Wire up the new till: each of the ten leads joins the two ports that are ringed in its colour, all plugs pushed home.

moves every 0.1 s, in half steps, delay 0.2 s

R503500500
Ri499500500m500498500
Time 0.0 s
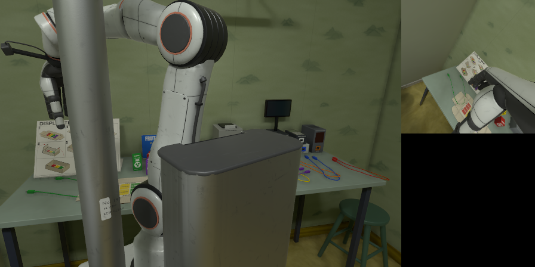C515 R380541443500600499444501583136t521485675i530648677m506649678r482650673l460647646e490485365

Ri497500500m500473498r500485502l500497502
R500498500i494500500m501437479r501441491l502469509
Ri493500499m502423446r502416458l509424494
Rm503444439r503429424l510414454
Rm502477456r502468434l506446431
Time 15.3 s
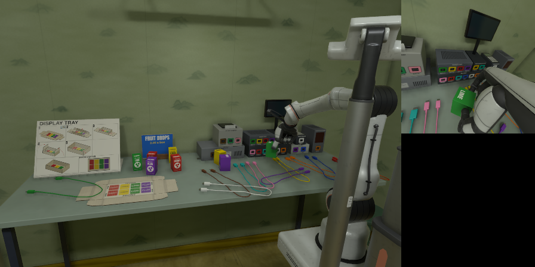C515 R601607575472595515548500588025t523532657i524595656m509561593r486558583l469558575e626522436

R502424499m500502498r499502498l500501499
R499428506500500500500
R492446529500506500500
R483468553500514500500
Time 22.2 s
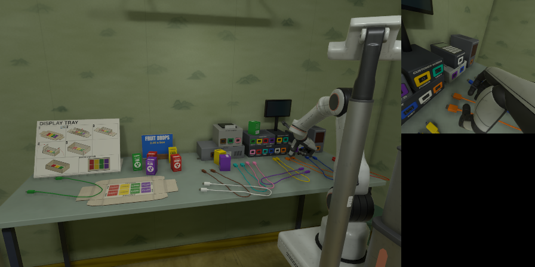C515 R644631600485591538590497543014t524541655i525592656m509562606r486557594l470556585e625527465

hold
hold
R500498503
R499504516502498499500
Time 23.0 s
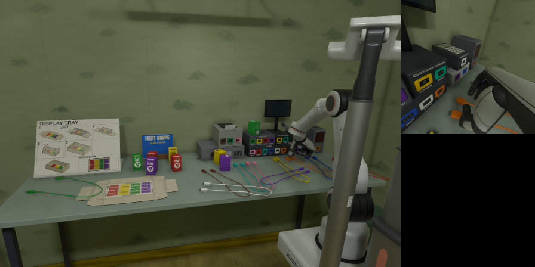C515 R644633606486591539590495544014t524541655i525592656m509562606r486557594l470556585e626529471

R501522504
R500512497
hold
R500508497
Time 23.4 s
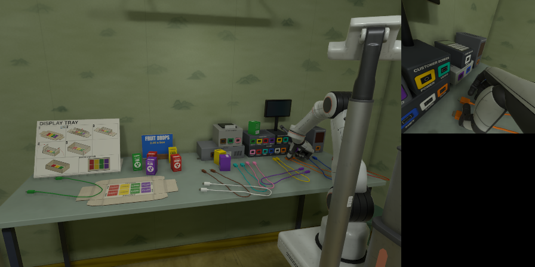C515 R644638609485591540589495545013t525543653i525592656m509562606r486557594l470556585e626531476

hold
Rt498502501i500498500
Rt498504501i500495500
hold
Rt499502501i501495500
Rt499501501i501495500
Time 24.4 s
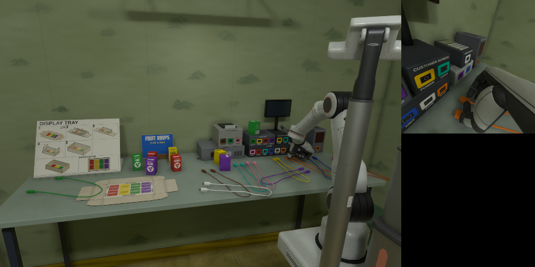C515 R644639609485591540589495545004t526548654i526584657m509562605r486557594l470556585e626531476

Rt499499501i500499500
Rt499501499i500497498m500500499r500500499l500500499
Rt499503498i501495496m500500496r500500496l501500496
Rt499505498i501494496m500499495
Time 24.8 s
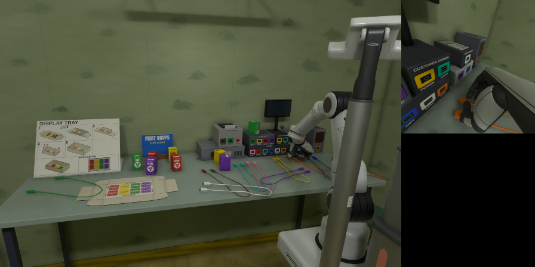C515 R644639609485591540589495545001t526549654i526582658m509562605r486557594l470556585e626531476

Ri501495497m500500495r500500496l501501496
Ri501494497m500500495r500500496l501501496
Rm500500495r500500496
R502506499m500500496r500501496l501501497
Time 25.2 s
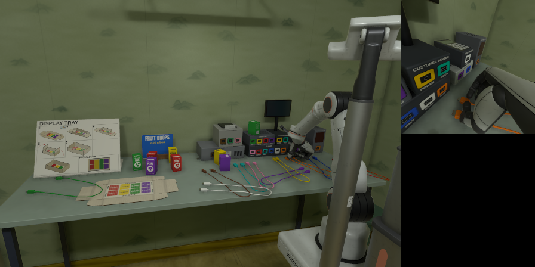C515 R644639609485591540589495545002t526548654i526581657m509561601r486557590l470556581e626531476

R506506501m500500496r500501496l500501497
R510506503m500500496r500501496l500501497
R516504505t499506498m500500496r500501496l500501497
R522504509
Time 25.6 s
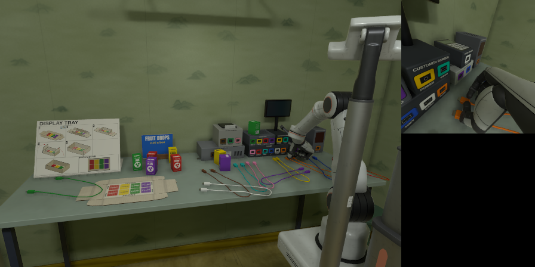C515 R644639609485591540589495545002t526548654i526581657m509561595r486557586l470557577e626531476

R524502512m500502498r499502498l500501498
R523502510
R519504508
R514502505m500501499r500502498
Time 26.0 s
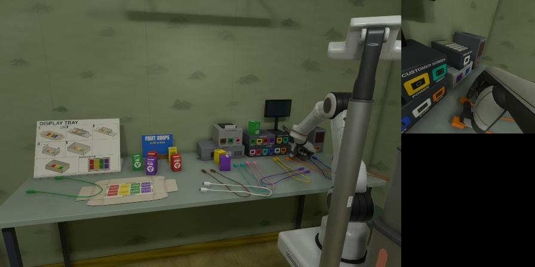C515 R648639611485591539589495545002t525548654i526581656m509562591r486558581l470558574e627532478

hold
hold
R500502497
R499506498
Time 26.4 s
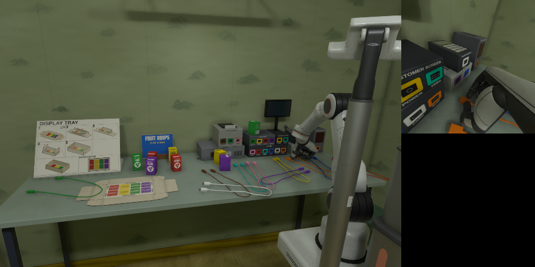C515 R651639613485591539589495545003t525548654i526581656m509564589r486561580l469559573e628533479

hold
hold
R502512496t501505499i501496499
R502518493498498501500t500502500i500499500
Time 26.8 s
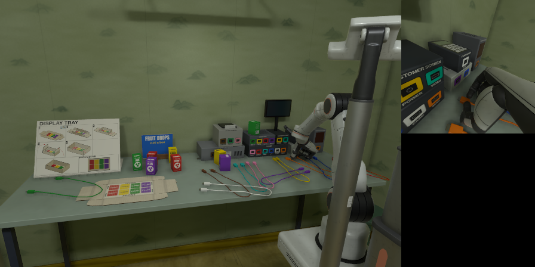C515 R651639613486591540589494545003t525548654i526581656m509564589r486561579l469559573e628533479

R502518493t500499500i500501500
Ri500501500
Rt499497500i500501499
R500510497t498496501i499502500
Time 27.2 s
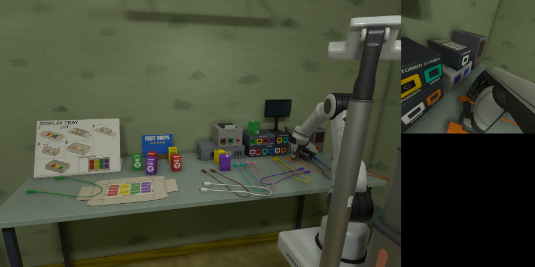C515 R652641613485591539589495546004t526548654i526583657m509564589r486561579l469559573e628533479

Rt498495501i499502500
Rt498495502i500502500
Rt497493502i499503500
R500504493499502498500t497492503i499504501
R499502488
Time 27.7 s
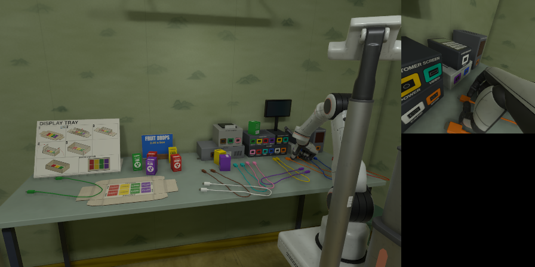C515 R652641613485591539589495546006t527547652i525584656m509564589r486561579l469559573e628533479

R497504490t497492504
R498506494t496494503i500499500
R499510496t496494503
R499512496
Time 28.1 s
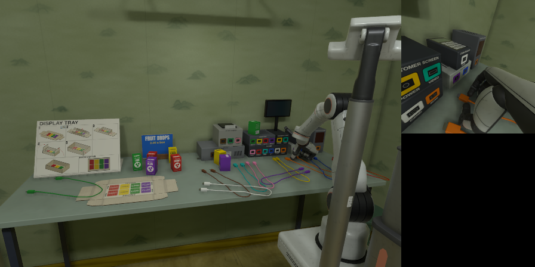C515 R652641611485591539589495545011t526543653i525588657m509564589r486561579l469559573e628533479

Rr501500500l499500500
hold
Rt496494504
Rt495494504r499500500l501500500
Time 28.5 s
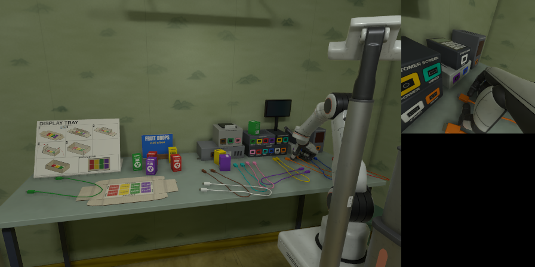C515 R652641611485591539589495545011t526543653i525587656m509564589r486561579l469559573e628533479

Rt496500503i500498500m500498516r499496514l502496512
Rt498504502i500495500
Rt499505501l501498510
Ri501495500
Rt498503501i500495500
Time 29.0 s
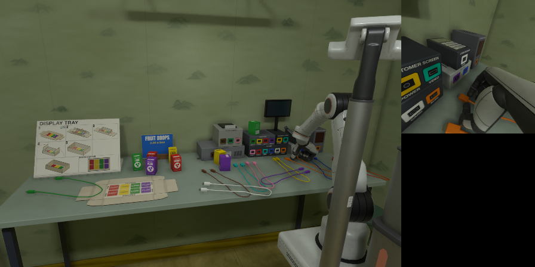C515 R651641611485591539589496545007t526544654i525585657m509561602r486557590l470555582e628533478

Rt499502500i501496498l501500499
Rt500512495i503487492m500500497r500501497l501501497
Rt501521490i505480487m500499495r500500496l501501496
Rt501523489i504478486r500500496
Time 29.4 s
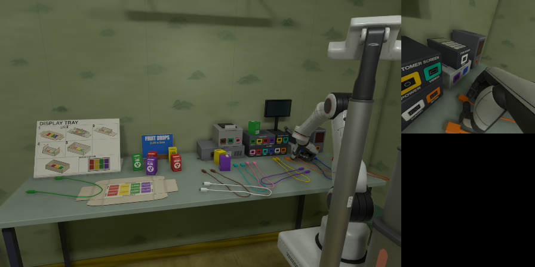C515 R651641611485591539589495546004t526547654i526581657m509562605r486557593l470555585e628533478

Rt501525489i505477487m500500495r500500496l501501496
Rm500500495r500500496
Rr500501496l500501497
Ri505477485m500500496r500501496l500500497
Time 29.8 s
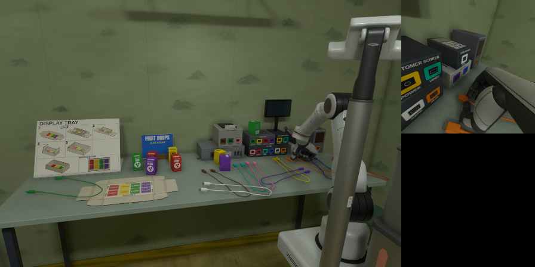C515 R651641611485591539589495546002t527548653i526580656m509561598r486557588l470557579e628533478

Rm500500496r500501496l500501497
hold
R503508498m500501496r499501497l500501497
R507490500498502501500
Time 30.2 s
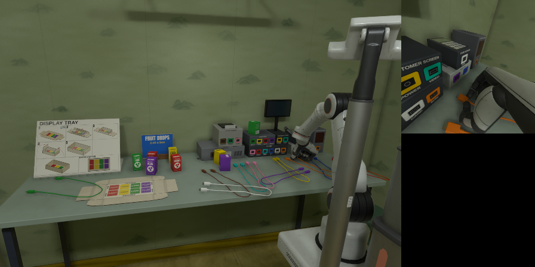C515 R651641611485591539589495545002t526548653i526580656m510561594r486558584l470558576e628533478

R518468501
R543448507498508504500t502525487m500502499r500502498l500501499
R568446511498514507500t503523488i505478486m500502499l500501499
R585466513498516507500t502519491i504482489m500501498l500501499
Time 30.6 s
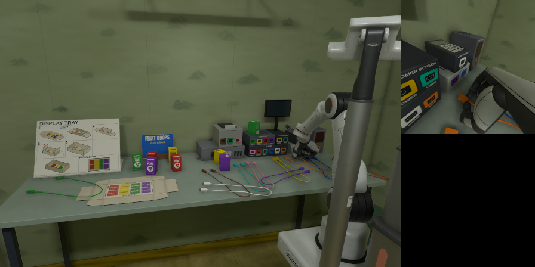C515 R654637612485591538590496544002t525548654i526580657m510563590r486559581l469559573e629532478

R594486514500518503500t502518492i504483490r499502499l500500499
R598496516500520500500t501514494i503487493m500501498r499502498l500500499
R598498516500520497500t501513494m500501500
R591498514502520499500t503515493i497484491m500500501r500501500
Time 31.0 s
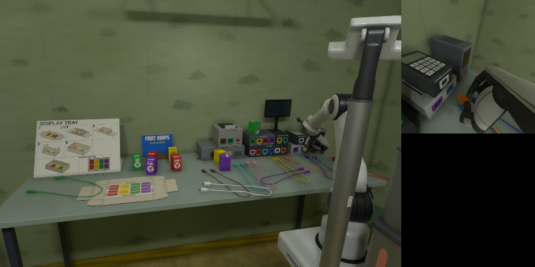C515 R673631615486591539595501532002t525549654i531580657m510564588r486561579l468560572e633534480

R585500513502520499500t504518491i501482488
R572506513502516499500t504521490i502479487r500500501l501500501
R557512515504512499500t504523488i502477485
R535516516504508499500t504524487
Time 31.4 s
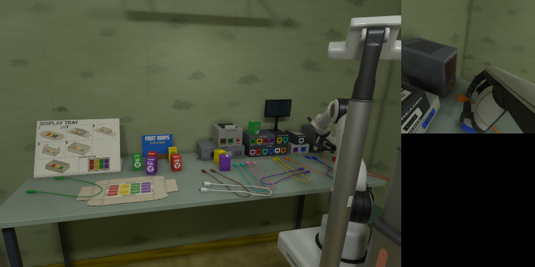C515 R693632619491591540598501519002t525549654i527581657m510564588r486562579l468560571e639539487

R517516515
R504510512502504499500
R499502508t503521489i504480488r500500499l501500500
Rt503517492i503484491m500501498r500501497l500501498
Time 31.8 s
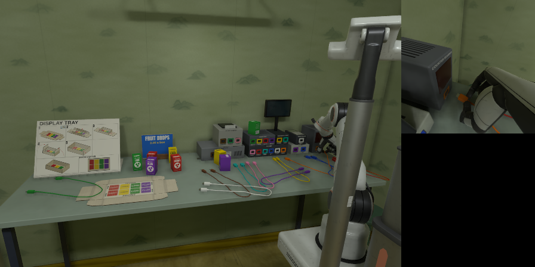C515 R700635622493591542599502514002t525549654i526580657m510564588r486562579l468560572e643544492

R497498502t502512494i502488493
Rt502510495i502490494m500500499r500500499l500500499
Rm500499501l501499501
hold
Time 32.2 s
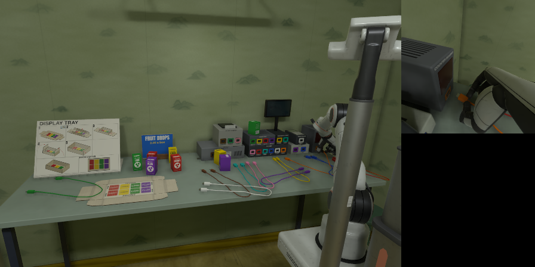C515 R699636624493591542599501513003t526548654i526580657m510565587r486562577l468561570e643545494

hold
hold
Ri502490495m500500501r500500501l501500501
R498496497
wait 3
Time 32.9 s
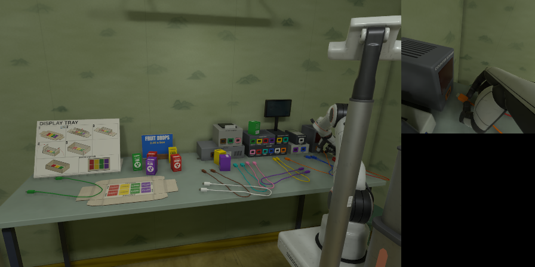C515 R699636624494591542599501513003t526548654i526580657m510564589r486562579l469560572e643545494

R502496503497488500500
R503492508494476499500
R504490512494470499500t502512494i502489494
R502492513497472500500t502515493i503486492
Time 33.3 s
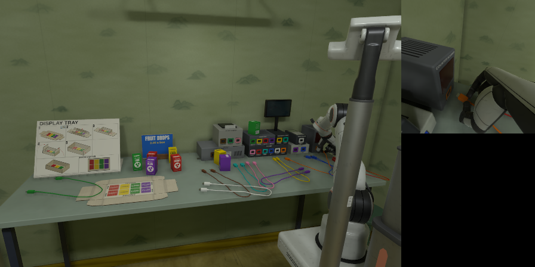C515 R699635624492591541599501516003t526548654i526580657m510564589r486562579l469560572e643545494

R501494514498484501500t502518492i503484491
R497496515500494500500t503520490i504481489
R495496514i504482489
R497498510t502515493i503486492m500501498r499501498l500500499
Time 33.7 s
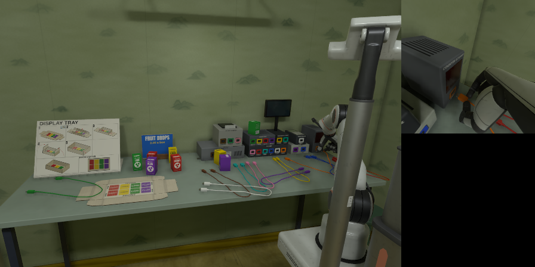C515 R699634627485592536594502534003t526548654i526580657m510564589r486562579l469560572e646547494

R496496508t502511495i502490495
R496498508500502500500m500500499r499500499
Rm500499501l501500501
R498498504t502512494i502489494r500499501
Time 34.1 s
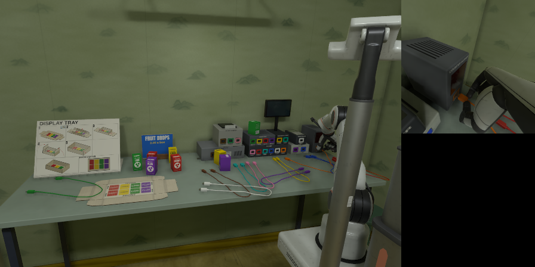C515 R699634630485592536594502534003t526548654i526580657m510565587r485562578l468560571e646548496

Rt503515493i503486493
Rt503518492i503484491m500500501
Rt503520490i504482489
R497496502t504523489i505479488
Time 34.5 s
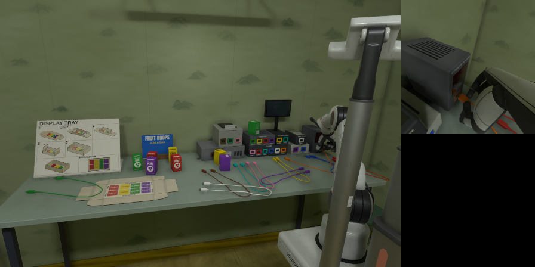C515 R699634631486592536594502534003t526548654i526580657m510564588r485561579l468560572e646549497

Rt504525487i505477486
hold
hold
hold
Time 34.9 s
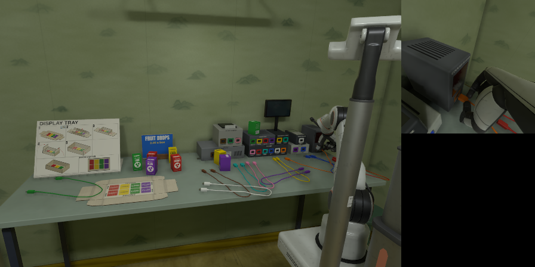C515 R699634631486592536594502534002t525549654i526580657m510564589r485561579l468560572e646549497

R495498504500502500500
R495498506500504500500
R494496509
R496496511502502499500
R494496512502504499500
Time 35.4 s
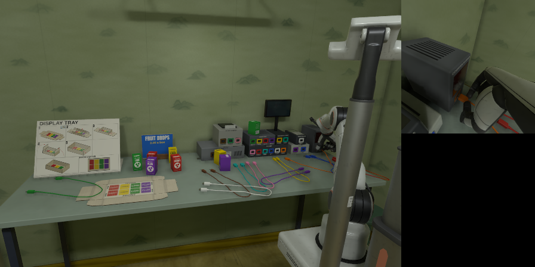C515 R699634631486592536595502532002t525549654i526581657m510564589r485561579l468560572e646550498

R494498512
R494496512t504524487i505476484
R493498510500500500500
hold
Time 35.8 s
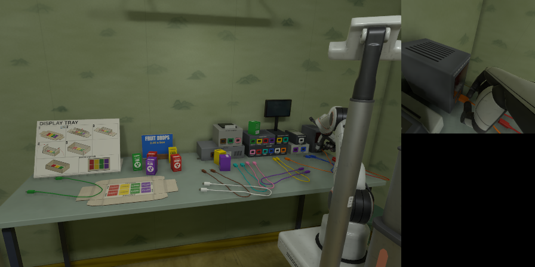C515 R699634632487592537595501530002t523549654i526581657m510564589r485561579l468560572e646550498

hold
R492496509500508503500
R490496510499514506500
R490496510499508498500
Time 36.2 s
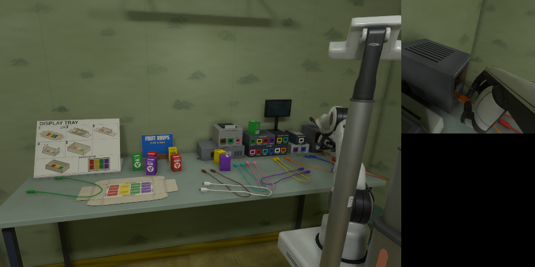C515 R699634632487592537596502529002t523549654i526581657m510564589r485561579l468560572e646550498

R488496511500498490500
R488498511500494490500
R488500511500496497500
R490502513501502504500
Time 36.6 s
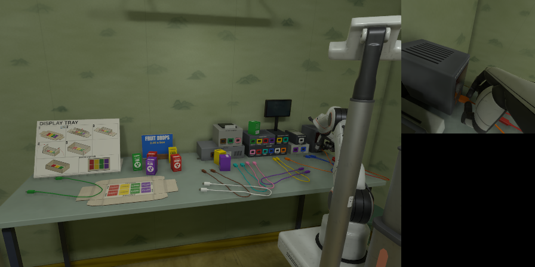C515 R699634632490592537597501524002t522549653i526581657m510564589r485561579l468560572e645551499

R490500513500508510500
R488498511499504506500
R492496509499496496500
hold
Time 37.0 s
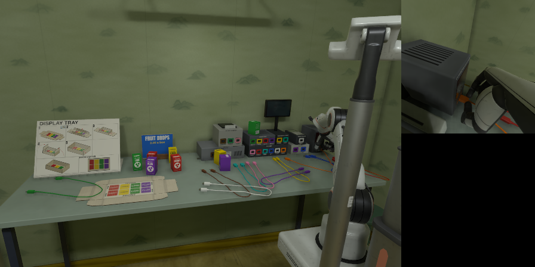C515 R698634633488592538598503522002t522549653i526581657m510564589r485561579l468560572e645552500

R492498509500496497500
hold
hold
R495496504500496500500
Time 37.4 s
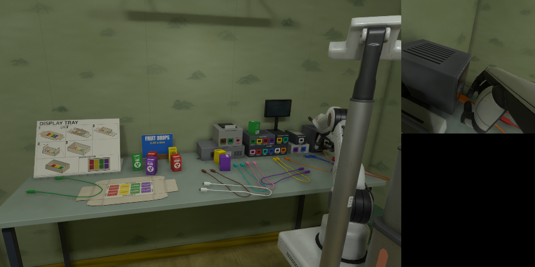C515 R698634633489592538597502524002t523549653i526581657m510564589r485561579l468560572e645552500

R496496498
R496496495499496498500
R496498495499496498500
R496498501500500500500
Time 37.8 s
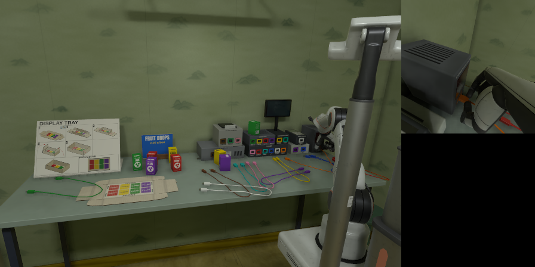C515 R698634633488592538597502525002t524549654i527581657m510564589r485561579l468560572e645551499

R495498506500504500500
R492498513500504500500
R491496517
R492496516
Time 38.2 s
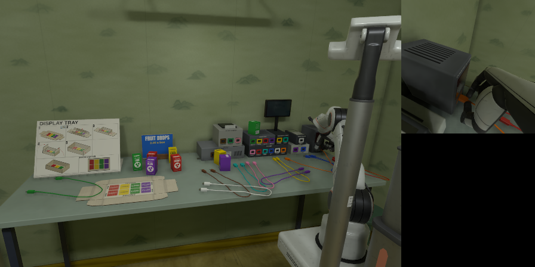C515 R698634632489592537597502525002t524549654i526581657m510564589r485561579l468560572e645551500

hold
R492498513500500500500
hold
hold
R490498513500496497500t504518492i503481489
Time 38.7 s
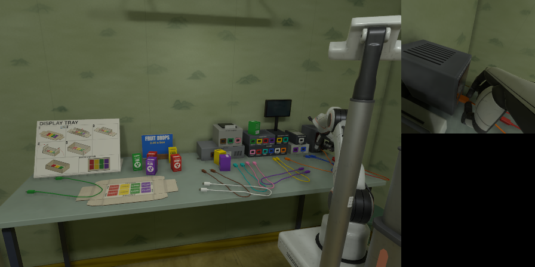C515 R698634633489592537597502523003t522549653i526581657m510564589r485561579l468560572e645552500

R488498514500494497500t502506498i501493497
Rt500499500i499500500l500500501
Rt501498500i497501500l500500501
R490498507t502498500i499502500l501500500
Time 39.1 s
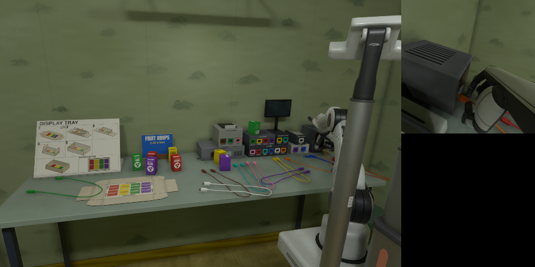C515 R698634633489592537597501524003t520549653i529581657m510564589r485561579l468560572e645552500

R494494499t501497500i500501499l501500500
R496482495t501495501i500504499m500499503r500499502l501499501
R498470491t502497501i499505498m500499508l501497506
R501462479502504499500t502499501m499499508r500497508l501498505
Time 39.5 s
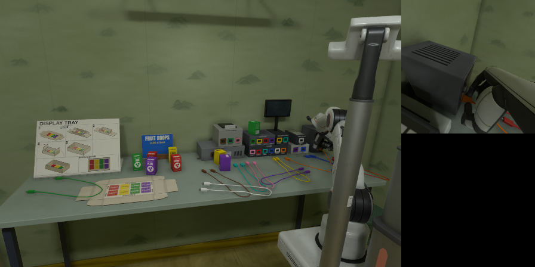C515 R697634635489592537597501525007t522546653i526586658m510564589r485561579l468560572e644552501

R507460462504508499500i499502500m499500509r500498505l501498508
R508466454504510499500i500499500m499499508r500498509l501500505
R509476456503510500500m500499507r500499507
R506488468502508499500i500499500r500499506l501500502
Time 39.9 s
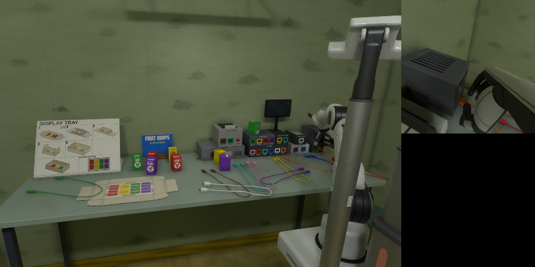C515 R697628632490592538597501524012t523544654i525590656m509563597r486559585l469557577e643548496

R504496482500506500500m500500502l500500502
R500498493t501500500l500499502
Rr500500501
Rl501499501
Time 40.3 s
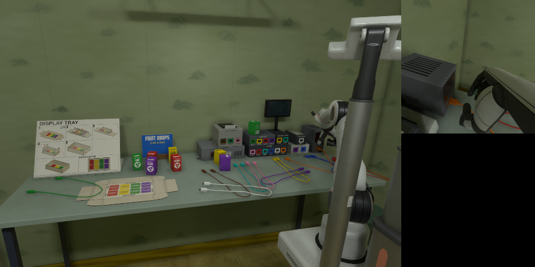C515 R699623624493591542599500517010t524544654i525590657m509562605r486557593l469557583e642543491

hold
R495498496t500498500i500502500
R479500489502496499500
R457502480502492499500
R431504469500488500500i499500500
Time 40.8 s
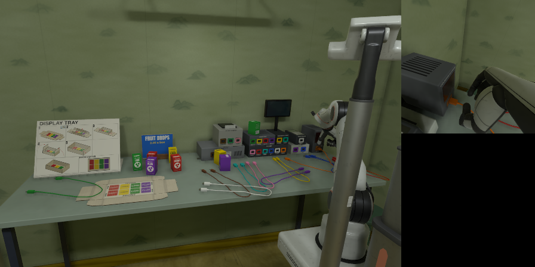C515 R699624624493591541599500516011t525544654i525590657m509561605r486557594l470556584e642543491

R417504463500484500500
R410504461500484500500
R409504459498482501500
R409504459498482501500
